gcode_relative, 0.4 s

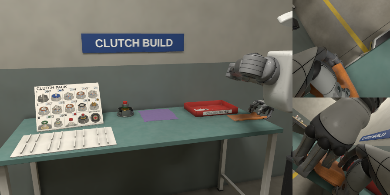R 557 -197 16, 0 64 -76, -1 76 64, 51, tips 13 15 134, 25 82 136, 7 82 136, -11 43 71. L 472 -197 24, -1 64 -77, 0 77 64, 49, tips 13 -17 134, 26 -82 135, 7 -83 135, -11 -43 71. Base. Camera -841 985 564, 94 -23 -25, -24 -97 0

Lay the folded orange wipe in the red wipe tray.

T1 G91 G1 X0.5 Y-6.6 Z11.5 A0.0 B0.0 C0.0 S24.3
T1 M100 (thumb) 2.7 12.8 0.1
T1 M100 (index) 0.1 -9.1 0.1
T1 M100 (middle) 0.0 -9.2 0.1
T2 G91 G1 X1.1 Y-3.1 Z8.0 A0.0 B0.0 C0.0 S35.3
T2 M100 (thumb) 1.5 -8.2 0.0
T2 M100 (index) 0.2 -2.3 0.2
T2 M100 (middle) 0.1 -1.9 -0.3
